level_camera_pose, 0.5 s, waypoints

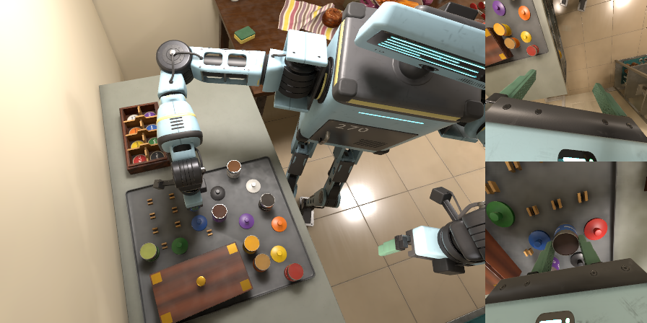R -90 884 304, 0 100 1, -28 -1 96, 47. L 399 590 94, -1 100 0, 99 1 -15, 110. Base. Camera 946, 7 89 45, 100 -8 0
R478721326500600501472499596047 L600647273499600500599501485110 B500500500

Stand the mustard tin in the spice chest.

R477711326500600501472499596037
